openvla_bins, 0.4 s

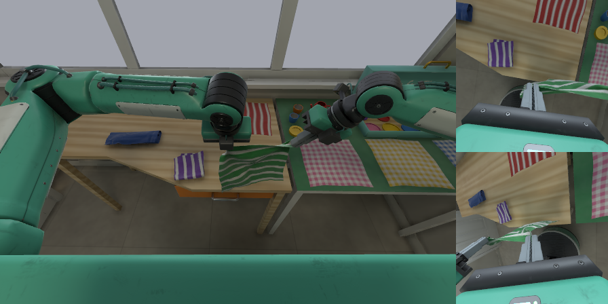R 196 -27 520, -46 40 79, 89 28 37, 2. L -3 -18 518, 1 35 94, 100 0 -1, 2. Base. Head 0 52. Camera 1396, 0 -61 -79

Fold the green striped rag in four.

129 123 154 118 124 125 0 129 123 154 118 128 128 0 128 128 128 128 128
